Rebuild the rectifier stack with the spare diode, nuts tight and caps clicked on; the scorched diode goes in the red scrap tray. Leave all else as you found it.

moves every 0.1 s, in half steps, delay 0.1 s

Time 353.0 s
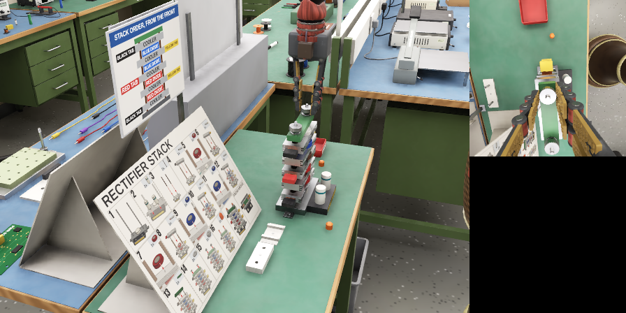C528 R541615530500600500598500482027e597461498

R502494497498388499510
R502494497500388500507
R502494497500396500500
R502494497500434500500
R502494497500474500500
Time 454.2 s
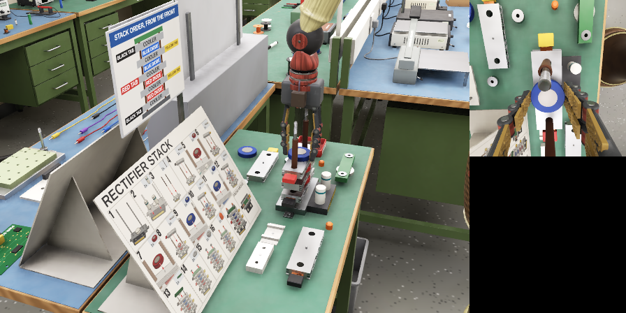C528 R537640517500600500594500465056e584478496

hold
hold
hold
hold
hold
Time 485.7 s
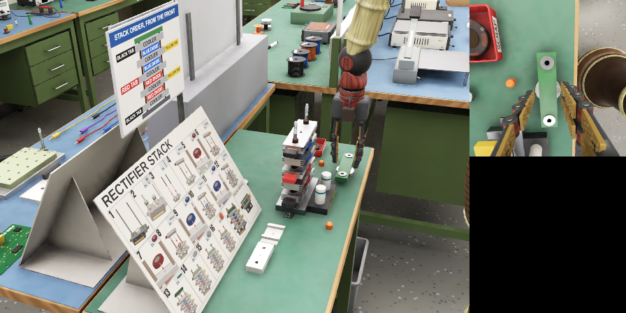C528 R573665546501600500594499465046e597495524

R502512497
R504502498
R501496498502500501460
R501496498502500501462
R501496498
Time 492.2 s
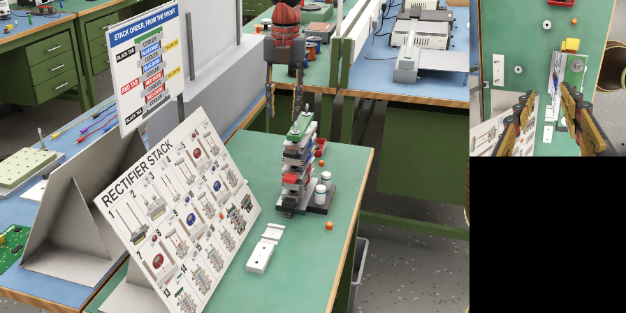C528 R520616523501600500599499487042e587470494

R414564531500458500500
R434584525500458503500
R449596519500458503500
R467606512502462504500
R479612507502468504500
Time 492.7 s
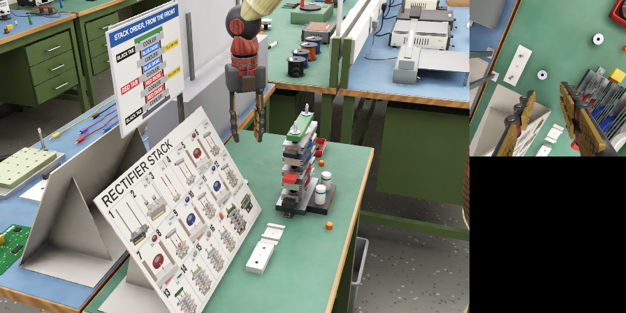C528 R502640530502600500597498524042e572496500

R492604501500480503500
R497586498500490503500
R501554498502498504500
R504522498
hold
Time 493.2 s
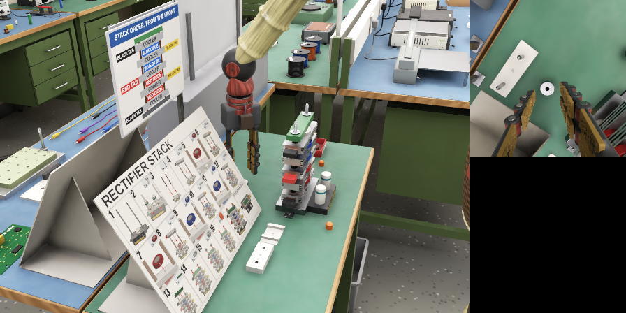C528 R501660530501600500594499533042e567512502

hold
hold
hold
R500522497
R500542497
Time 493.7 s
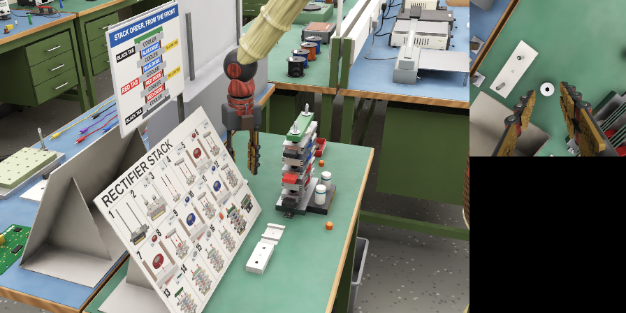C528 R501661530500600500594500533042e567513502

R502544497
R498524499
R502510497
hold
hold
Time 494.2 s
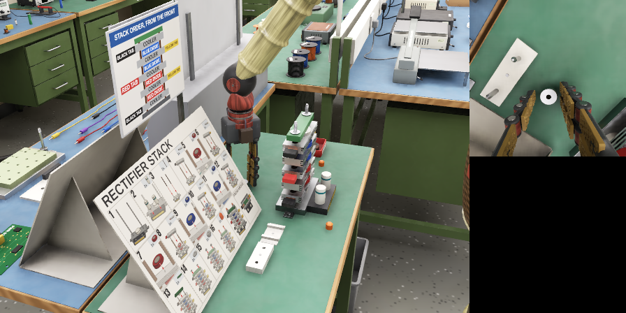C528 R501668530500600500594500533042e566519503

R503496500500500500460
R501496498500500500460
R501496498500500500460
hold
hold
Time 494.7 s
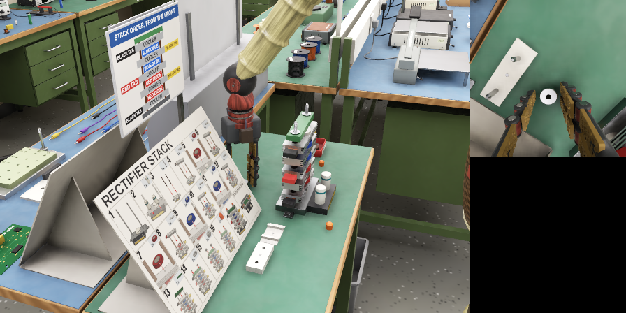C528 R501668530501600500594500533040e566520503

R502496497500500500463
hold
hold
hold
R503496500
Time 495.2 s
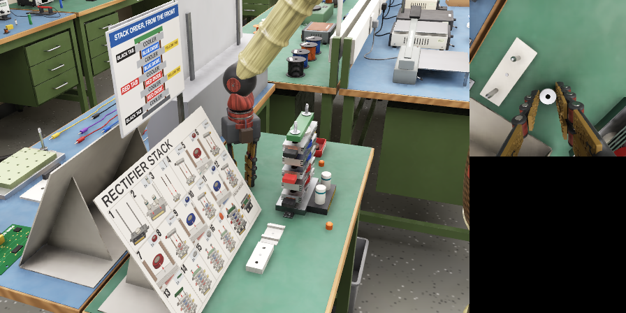C528 R501668530501600500594499533028e566520503

hold
R501498498
hold
R501500498
hold
hold
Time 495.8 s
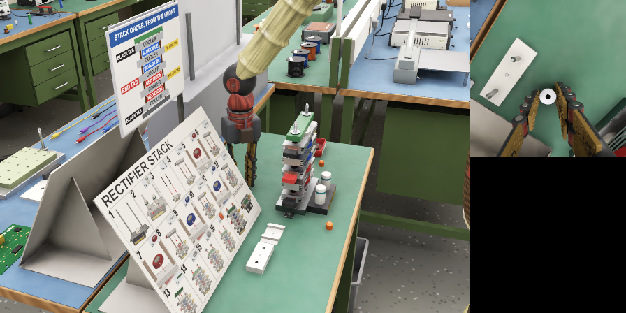C528 R501668530501600500594499533028e566520503

R502472497
R504440498502498501500
R504402495502490501500
R513382490498482499500
R517372485498476499500
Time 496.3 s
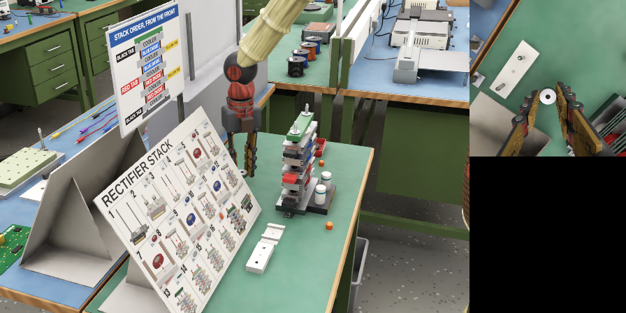C528 R501655530499600501593500538028e569504501

R522372482500470497500
R531378474500466497500
R537382466500466497500
R549390457498466499500
R558398449498466499500
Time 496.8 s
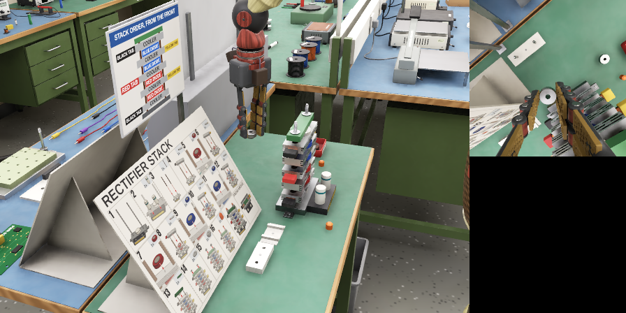C528 R508623523499600501578500562028e582476494

R571410439500466497500
R576422433500466497500
R576446433500468497500
R570468441498472496500
R549496457498482496500
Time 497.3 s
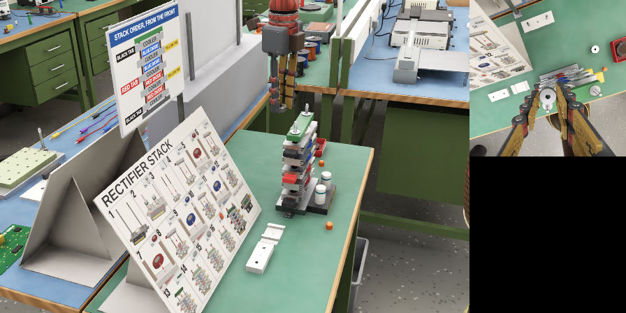C528 R527604508499600501556500583028e598457483

R525512479498492499500
R511514493
hold
hold
hold
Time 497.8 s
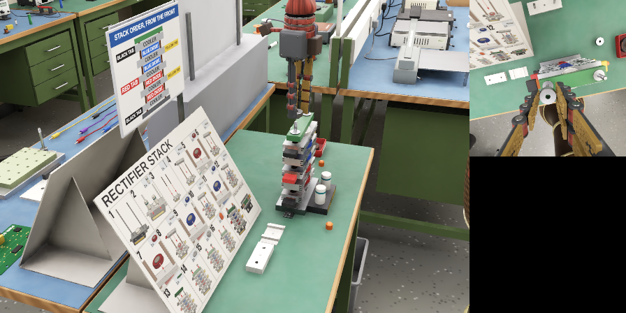C528 R531606504500600500551500586028e598457482

R504496498
hold
R501498498
hold
hold
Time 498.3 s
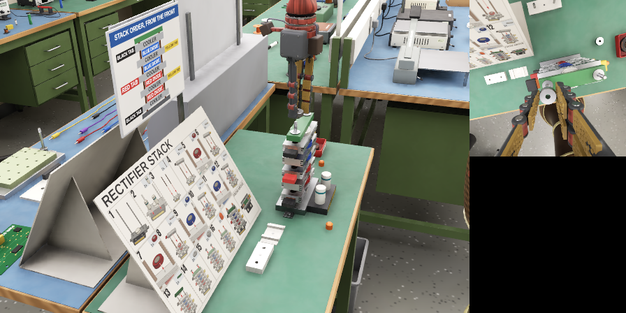C528 R532606504500600500551500586028e598457482

hold
R503508500
R501518498
R501520498
R500514500
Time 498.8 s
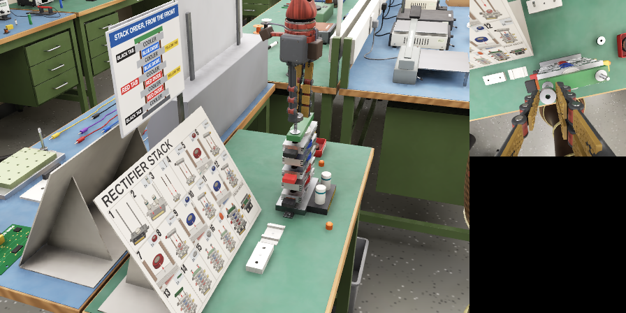C528 R532609503500600500551500586028e597458483

R503512500
hold
hold
hold
hold
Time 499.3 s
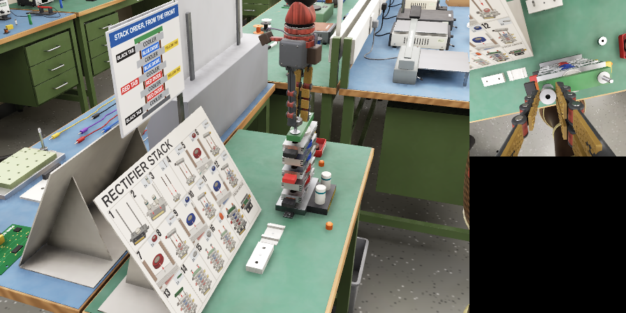C528 R532611504500600500551500586028e596459483

R503510500
R503524500498506499500
R501520498498546499500
R502506497500588500500
R504502498500608500500
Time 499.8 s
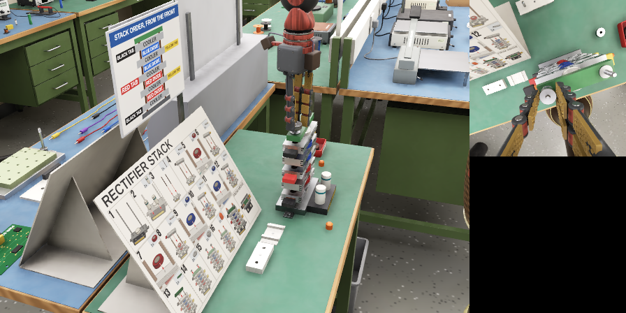C528 R531614504500600500576500565028e594461484

R504502498500612500500
R502500497501614498500
R502500497500614500500
R502500497498614499500
R502500497498614499500
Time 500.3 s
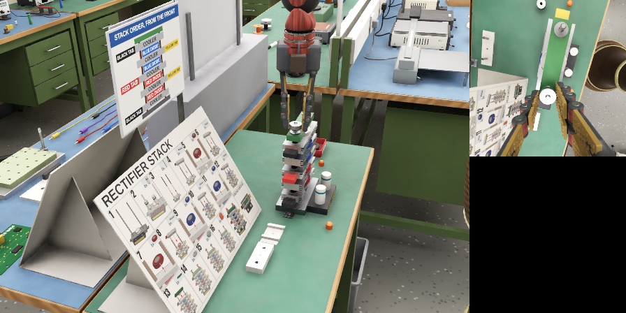C528 R532614504500600500595500468028e594462484

R502500497500614500500
R502500497500614500500
R502500497500614500500
R502500497500614500500
R502500497500614500500
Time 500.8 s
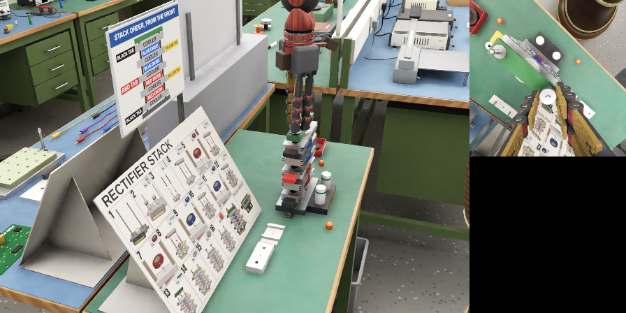C528 R532614504501600500520500402027e594462484

R502500497500614500500
R502498497500614500500
R501498498500614500500
R501498498500614500500
R501498498500614500500
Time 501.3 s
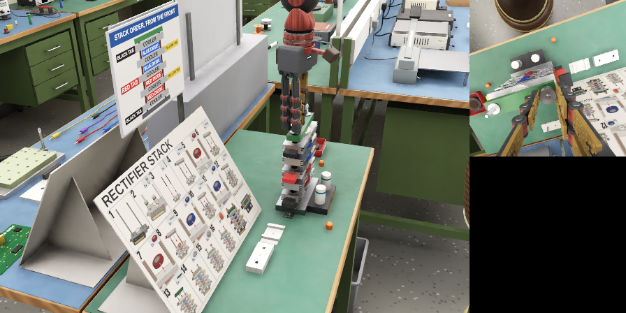C528 R532614504501600500433500426027e594462484

R501498498500612500500
R501498498500612500500
R501498498500612500500
R501498498500612500500
R501498498501612498500
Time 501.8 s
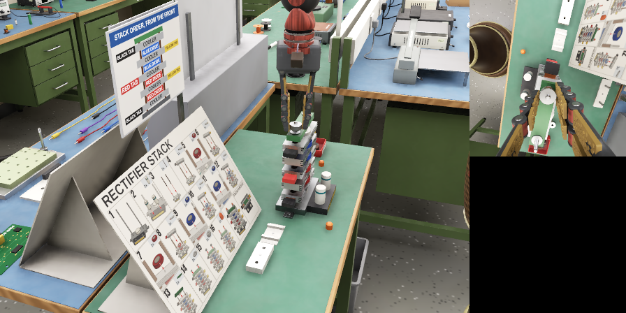C528 R532614504500600500405500531027e594462484

R501498498501612498500
R501498498500612500500
R503498500500612500510
R503498500500612500507
R504496498500606500500
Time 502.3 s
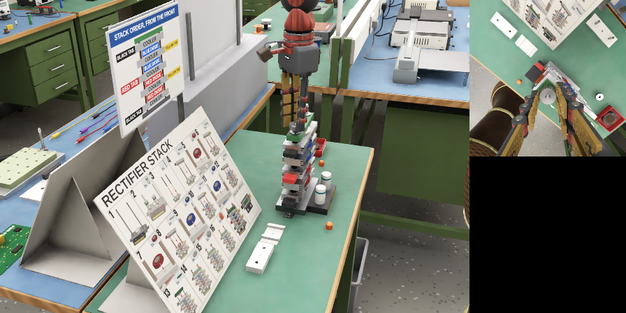C528 R531614504501600500478500598028e594462484

R504496498500568500500
hold
hold
hold
hold
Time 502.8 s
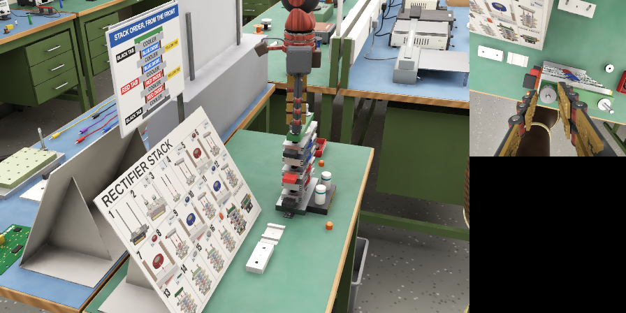C528 R532614504501600500508500600035e594462484

R500498500
hold
hold
hold
R504496498500454500500
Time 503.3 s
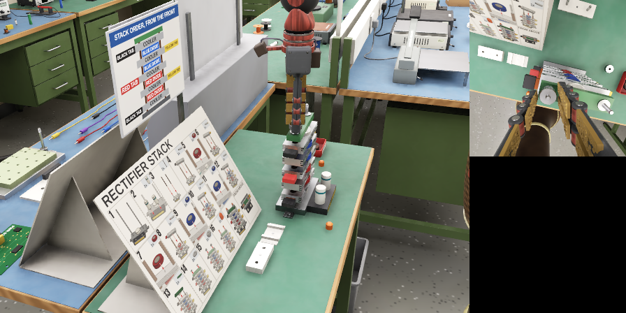C528 R531614504501600500507500600035e594462484

R503496500500408500500
R503496500500390500500
R501498498500388500500
R501498498499388502500
R503496500499388502500
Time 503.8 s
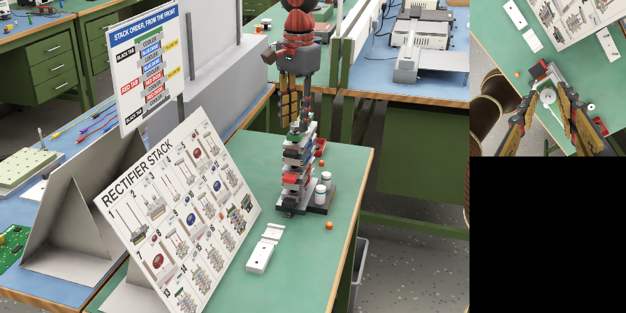C528 R531614504501600500423501564035e594462484

R503496500500388500500
R503496500500388500500
R501498498500388500500
R503496500500388500500
R503496500500388500500
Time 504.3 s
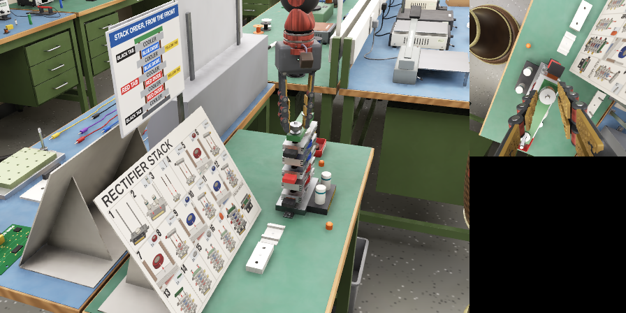C528 R532614504501600500406501466035e594462484

R503496500500388500500
R501498498500388500500
R501498498500388500500
R503496500500390500500
R503496500500390500500
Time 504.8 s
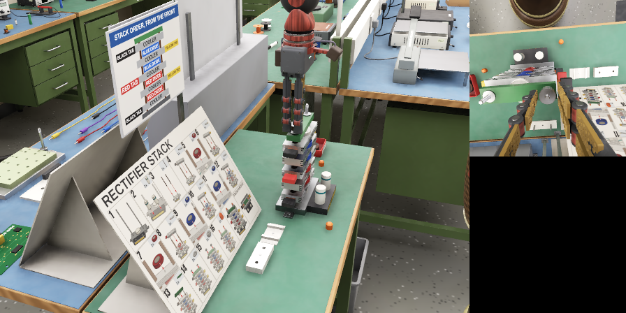C528 R532614504501600500481501402035e594462484

R503496500500388500500
R503498500500388500500
R501498498500388500500
R501496498500388500500
R501496498500388500500
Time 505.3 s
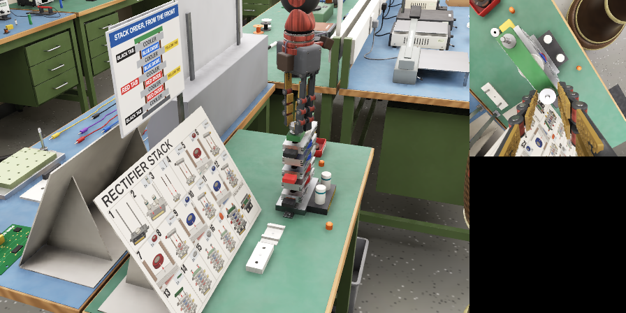C528 R531614504500600500567500426035e594462484

R503496500500388500500
R504498498500388500500
R503496500500388500500
R503496500500388500500
R503496500500388500465
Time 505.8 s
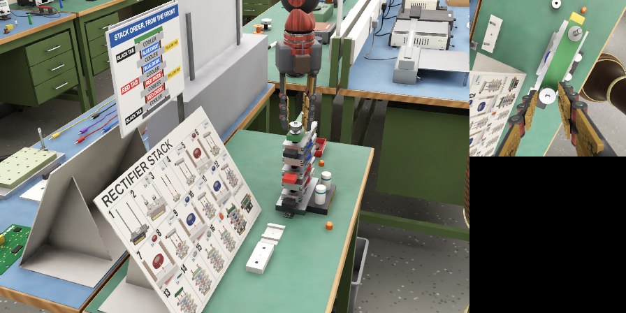C528 R532614504500600500595499531035e594462484

R501498498500388500500
R501498498500396500500
R503496500500434500500
R503496500500484500500
R503496500500542500500
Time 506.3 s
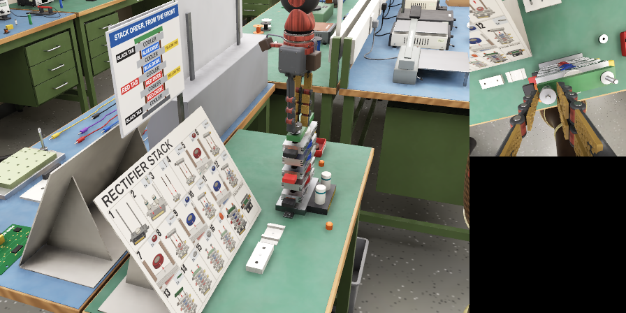C528 R531614504501600501554499584028e594462484

R503496500500588500500
R504496498500610500500
R504496498500614500500
R504498498500612500500
R504498498500612500500
